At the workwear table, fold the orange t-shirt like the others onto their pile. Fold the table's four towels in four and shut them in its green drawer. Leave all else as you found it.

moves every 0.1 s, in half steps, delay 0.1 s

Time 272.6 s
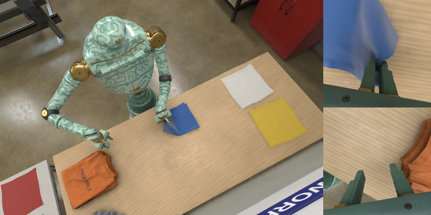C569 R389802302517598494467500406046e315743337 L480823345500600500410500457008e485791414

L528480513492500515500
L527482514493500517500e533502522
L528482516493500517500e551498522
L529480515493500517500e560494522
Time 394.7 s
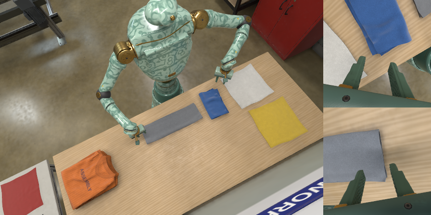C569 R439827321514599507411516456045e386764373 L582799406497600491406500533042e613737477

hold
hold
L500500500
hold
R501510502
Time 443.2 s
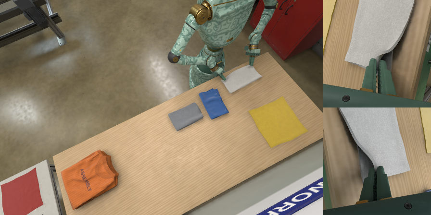C569 R602843435563566459533429437003e500779451 L659843464497565424468571563005e695788566

R500498500499500498510
R500498500499500498505
R500500500500500500500 L500498500500500500506
R500498500
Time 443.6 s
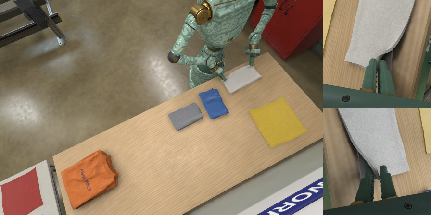C569 R602843435564565459532429437005e500779451 L658843464497565424468571563005e695788566

R500498500500500500505 L500498500
L500498500
hold
hold
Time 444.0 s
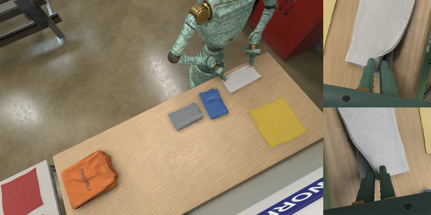C569 R602843434563565459532429437010e500779451 L658843464497565424468571563011e695788566

hold
hold
hold
hold
hold
hold
hold
hold
hold
hold
hold
hold
hold
hold
hold
hold
hold
hold
hold
hold
hold
hold
hold
hold
hold
hold
hold
hold
hold
hold
hold
hold
hold
hold
hold
hold
hold
hold
hold
hold
hold
hold
hold
hold
R500498500500500500506 L500498500500500500505
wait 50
R492496506 L501496511
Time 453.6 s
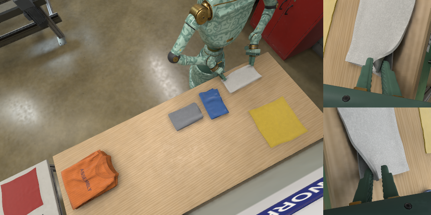C569 R602843434563565459532429437016e500779451 L658843464497565424468571563016e695788566

R479494512 L503494525
R470492517 L504492536
R471492518500500500504 L504492536500500500504
R472482516503500501500 L505480533504500503500
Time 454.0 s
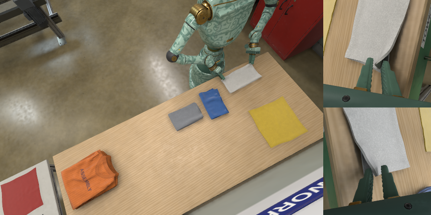C569 R597841437563566459532429437017e495776453 L659841469497565424468571563018e697785571

R474464510508500503505 L507464528506500504505
R474454510512500506500 L508454525509500505500
R477452511510500506500 L506454526512500506500
R485466510506500504500 L504468518
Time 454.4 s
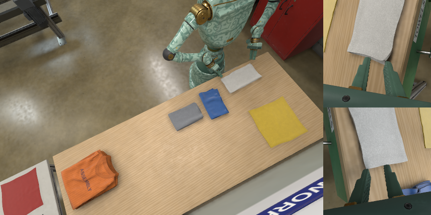C569 R591833440561570463534434433025e490768450 L661833475495569428466566566025e703777574

R495486504 L502486508503500501500
R500498500
hold
hold
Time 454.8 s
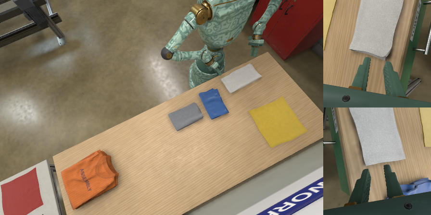C569 R590831441561571464535436432025e489767450 L661831477494571430465564568025e704776574

B502501500
B508503500
B515506500
B522508500
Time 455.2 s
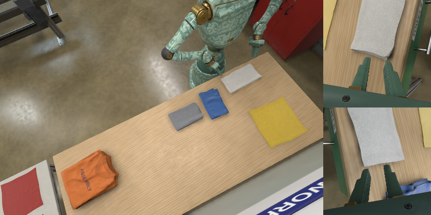C569 R592830438561571464535435432025e492767448 L663830475494571430465565568025e707776572

B527510499
B530511499
B531512500
B530512500
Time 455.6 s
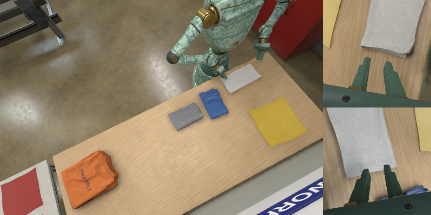C569 R602831429561571464535436432025e501767439 L673831466494571430465564568025e717776563

B528511499
B523509499
B518506500
B511504500
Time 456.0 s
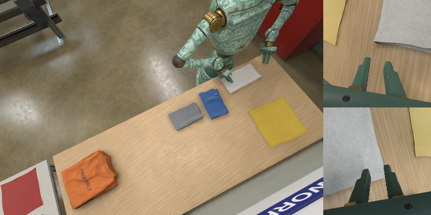C569 R610831422560571464535436432025e509767432 L681831458494571430465564568025e725776555

hold
hold
hold
hold
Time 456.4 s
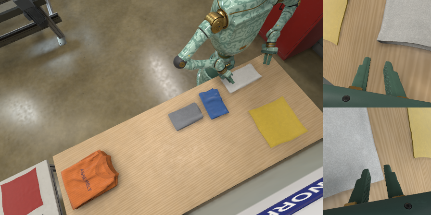C569 R611830421561571464535436432025e510767431 L682830457494571430465565568025e726776554

hold
hold
hold
R507496501509512500500 L514494498505500502500
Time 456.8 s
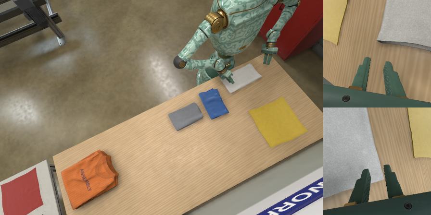C569 R611831421561571464535436432025e510767431 L682831457494571430465565568025e726776554

R515494499519524502503 L530490492510500502503
R520494499521530503500 L538490491512498503500
R518494500521530503500 L536490492514498502500
R517494503521528503500 L534488492514500502500
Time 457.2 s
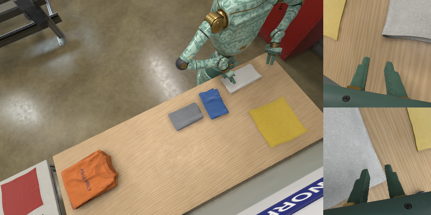C569 R614829421552577464521447418028e515773431 L689828456493577436463558573028e732771550

R519492502521528503503 L534488492512500503504
R519492502522528505500 L536488492512498503500
R519494502522530505500 L536488492512498503500
R519494502520530504500 L536488492514500502500
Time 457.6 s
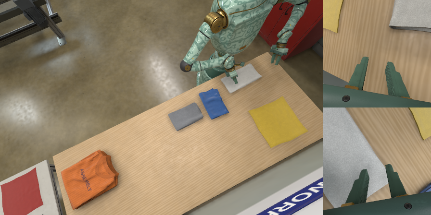C569 R618828421542585467503463407031e523780431 L697826454492582444462550578032e737766546

R519494502520528504504 L533488491514500502503
R517494503521528503500 L536488492512498503500
R519492502521530503500 L536488492513498505500
R519492502521530503500 L534488492512500503500
